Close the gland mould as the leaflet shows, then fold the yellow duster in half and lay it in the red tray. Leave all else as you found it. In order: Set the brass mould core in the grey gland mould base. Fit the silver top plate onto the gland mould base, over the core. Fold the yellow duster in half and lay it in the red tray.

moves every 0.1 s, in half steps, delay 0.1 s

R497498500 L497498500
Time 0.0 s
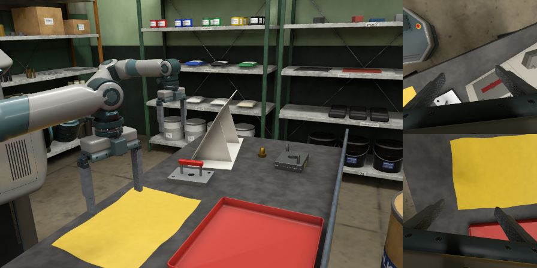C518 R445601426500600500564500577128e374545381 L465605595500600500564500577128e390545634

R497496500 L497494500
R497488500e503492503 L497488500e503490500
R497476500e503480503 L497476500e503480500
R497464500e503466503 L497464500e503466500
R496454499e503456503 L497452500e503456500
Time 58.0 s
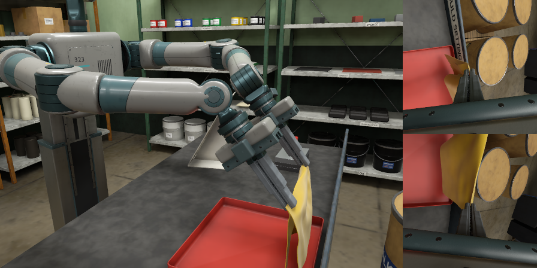C518 R546586390557578475571438468002e422529424 L568586440556579475572439468002e519521542

hold
R497498500498502499500
hold
hold
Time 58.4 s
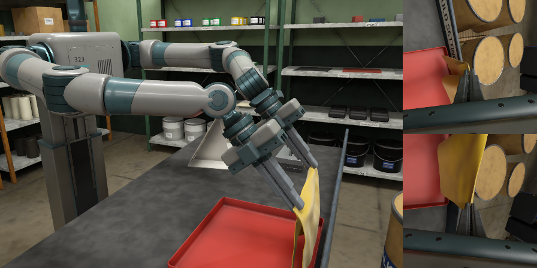C518 R548587389558577473569436467002e425530426 L572587439558577472570436467002e518522542

hold
hold
R497496503
L496498502
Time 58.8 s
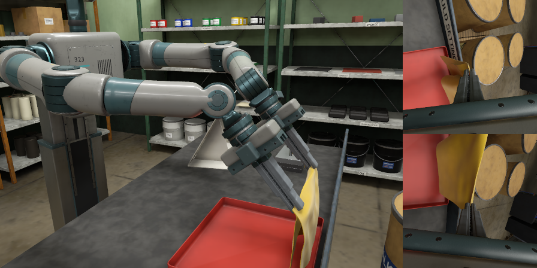C518 R548587389558577473569436467002e425530426 L571587439558577472570436467002e518522542

R497494503
hold
L496496502
hold
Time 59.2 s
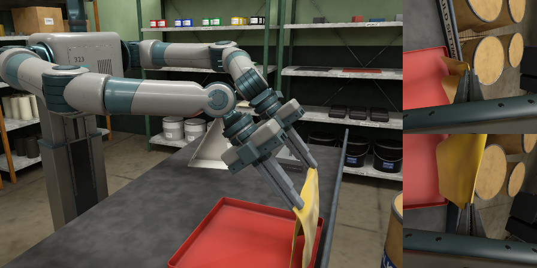C518 R548586389558577473569436467002e425530426 L571587439558577472570436467002e518522541

hold
hold
hold
hold
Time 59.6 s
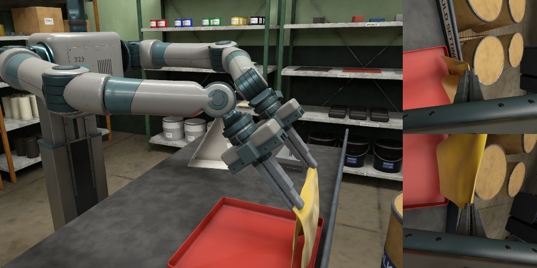C518 R548586389558577473569436467002e425530426 L571587439558577472570436467002e518522541

hold
hold
hold
hold
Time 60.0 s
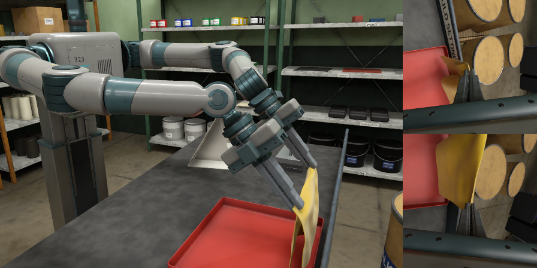C518 R548586389558577473569436467002e425530426 L571587439558577472570436467002e518522541

hold
hold
hold
hold
hold
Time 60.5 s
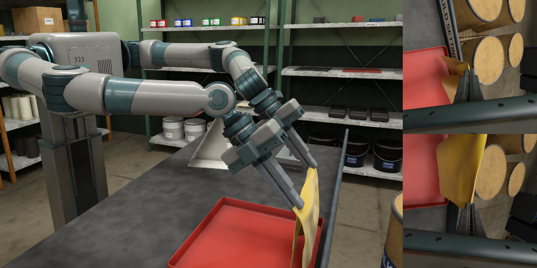C518 R548586389558577473569436467002e425530426 L571587439558577472570436467002e518522541

hold
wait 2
R496464505486500507500 L497496503486500504500
R499432507471500512500 L497492503472500510500
R501404514460500518500 L499490504461500517500
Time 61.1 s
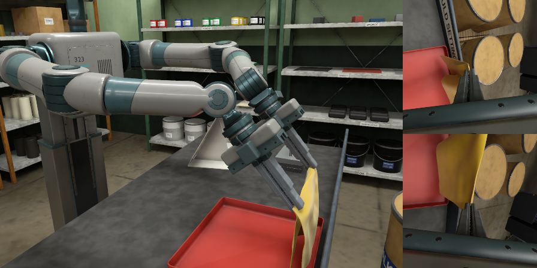C518 R548586389558577472570436468002e425529426 L571587439557577471570436468002e519522542

R504398522456502520500 L500486506456502520500
R506400524456502520500 L499488504456502520500
R507408525459500517500 L499490502457502518500
R504436517471500512500 L497492500471500512500
